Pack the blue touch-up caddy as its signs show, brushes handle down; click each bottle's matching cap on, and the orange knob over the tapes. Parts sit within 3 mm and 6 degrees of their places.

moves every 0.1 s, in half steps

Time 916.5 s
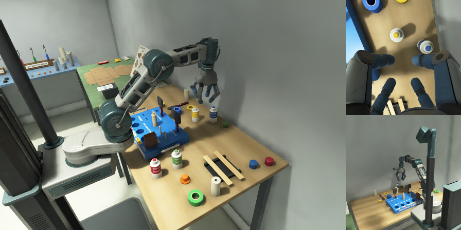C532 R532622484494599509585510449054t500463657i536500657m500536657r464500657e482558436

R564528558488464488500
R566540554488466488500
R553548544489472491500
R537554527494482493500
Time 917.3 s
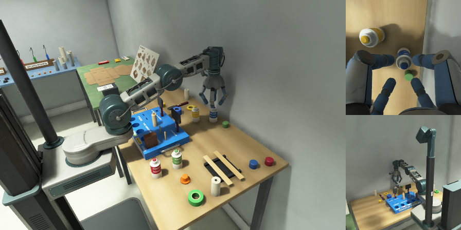C532 R545636495500600500596500471054t500463657i537500657m500536657r464500657e489580455

R503500499500500500500
hold
hold
hold
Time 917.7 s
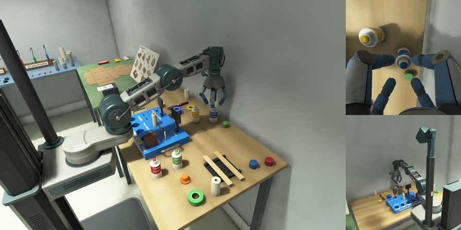C532 R545636495500600500596500471054t500463657i537500657m500536657r464500657e489580455

R500520500
R499542502
R502554501
R502552501
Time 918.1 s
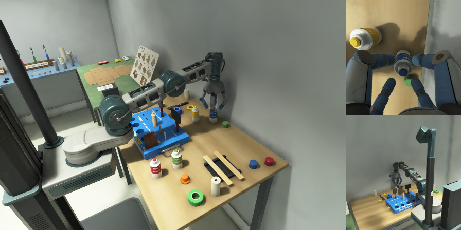C532 R545644495500600500596500471054t500463657i537500657m500536657r464500657e492587455

R500542500
R498530499
R498514499
hold
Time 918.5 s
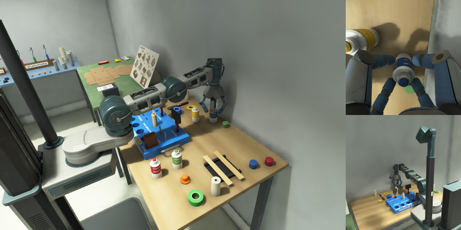C532 R545649495500600500596500471054t500463657i537500657m500536657r464500657e493593454

hold
R501500498t500505500i495500500m500494500r505500500
Rt500511500i488500500m500489500r511500500
Rt500508500i492500500m500492500r508500500
Rt500503499i494500498m500494498r506500498
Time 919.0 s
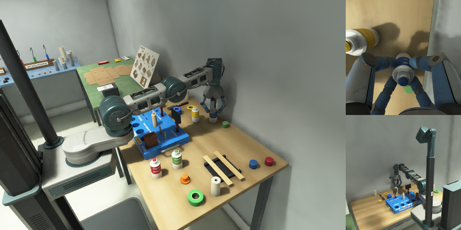C532 R545650495500600500596500471040t500471657i530500657m500530658r470500657e493593454

Rt500506497i489500495m500487494r512500495
Rt500512494i481500490m500480490r520500490
R500496500i481500491m500480490
R500486500
R500474500
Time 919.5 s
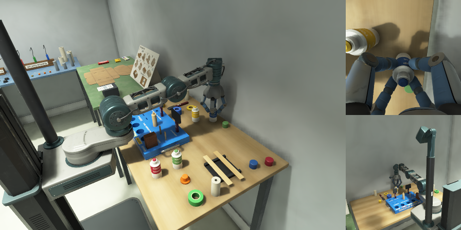C532 R545649495500600500596500471035t500473656i527500656m500527656r473500656e493592454

R500460500
R499454502
R499468502
hold
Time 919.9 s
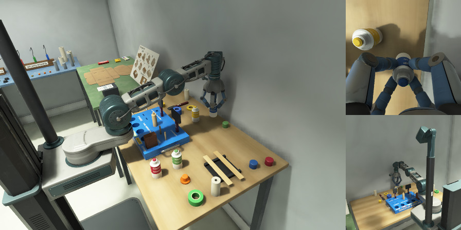C532 R545641495500600500596500471035t500473656i527500656m500527656r473500656e491585455

hold
hold
R496466500
R489434500500498500500
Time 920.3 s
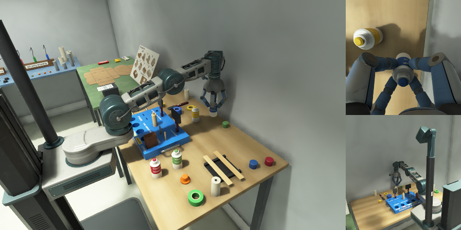C532 R545640495500600500596500471035t500473656i527500656m500527656r473500656e491582455

R472412499500494500500
R456410501500492500500
R438418502498490499500
R421430501498488499500
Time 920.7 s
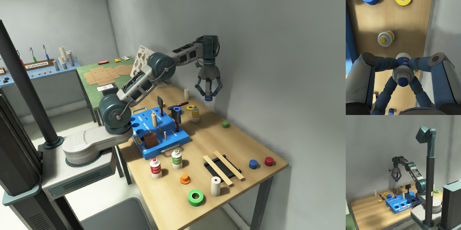C532 R536620496501600500597499477035t500473656i527500656m500527656r473500656e482565454

R409446500499484502500
R398460500501482503500
R393472500499482502500
R393478500499482502500
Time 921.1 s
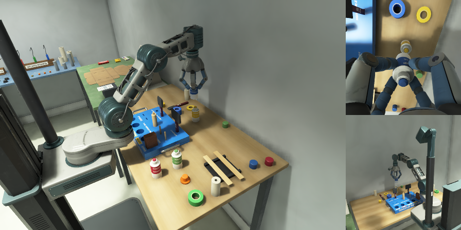C532 R516610496502600500599498489036t500473656i527500656m500527656r473500656e475555448

R392482499499482502500e459474465
R391482501499482502500e451476462
R390480498500482504500e446476464
R391480501500482504500e445474470
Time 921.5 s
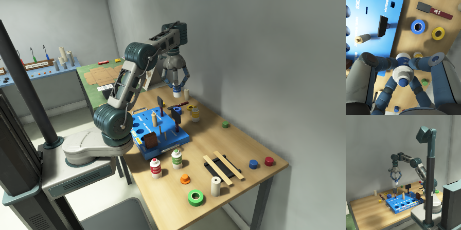C532 R494606496502600500600498502036t500473656i527500656m500527656r473500656e465551441

R392482504499482502500e446474475
R393482502499482502500e450478481
R393480502499482502500e453476488
R392480504499482502500
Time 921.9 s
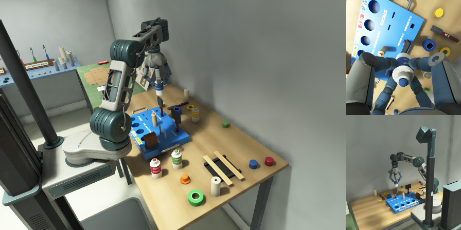C532 R471601496502600500599498515036t500473656i527500656m500527656r473500656e454546437

R392482504499482502500
R393486502499482502500
R393502502499482502500
R396520503499482502500
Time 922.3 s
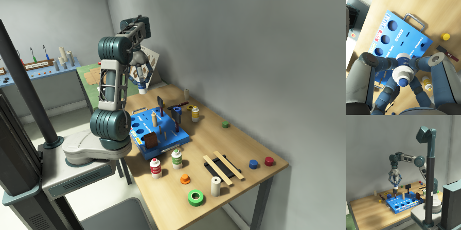C532 R451598497502600500596498526036t500473656i527500656m500527656r473500656e445543435

R408548502499484502500e464544502
R423570502499486502500e459566500
R441588501500490500500
R458598502500494500500
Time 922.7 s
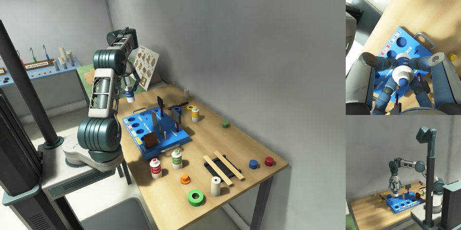C532 R432612497502600499593498537036t500473656i527500656m500527656r473500656e437556436

R476604501499496502500e467602506
R486598498e468598497
R492582499i483499492r519499491
R497562501
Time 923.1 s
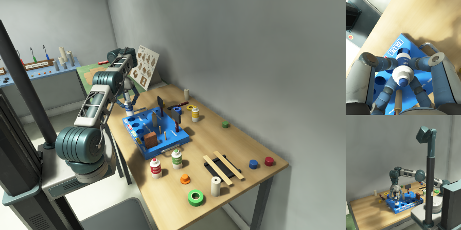C532 R428632497502600499592499539036t500473656i527500656m500527656r473500656e431576437

R502534501
hold
hold
hold
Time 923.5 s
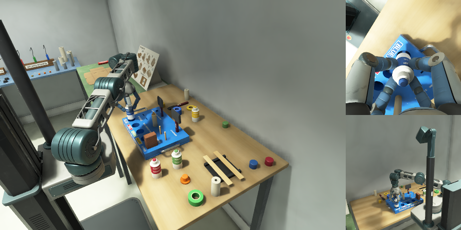C532 R428637497501600499592499539036t500473656i527500656m500527656r473500656e430580438

R499502502i483499492r519499491
R498506504503500499500i483499492r519499491
R499512502i483499492r519499491
R500516500i483499492r519499491
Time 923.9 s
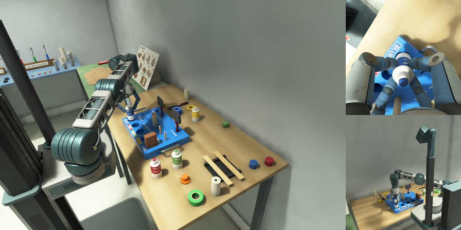C532 R428638498502600500592498539036t500473656i527500656m500527656r473500656e430583438

R500526500i483499492m499481491r519499491
R499534502i483499492m499481491r519499491
R501536503497500501500i483499492m499481491r519499491
R501530503i483499492m499481491r519499491
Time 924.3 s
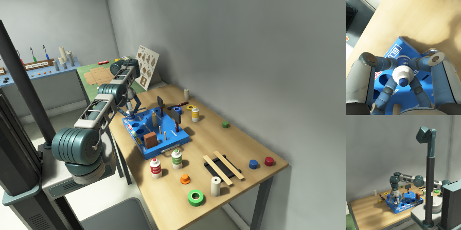C532 R428645498502600499592499539036t500473656i527500656m500527656r473500656e431589440

R501518503i483498492m499481491r519499491
Ri483498492m499481491r519498491
Ri483498492m499481491r519498491
Rt500510496i483498492m499481491r519498491
Rt500508497i487499495m499486494r515499494
Rt500503499i496500498m500495498r505500498
Rt500499500i501500500m500501500r499500500
Rt500497500i503500500m500503500r497500500
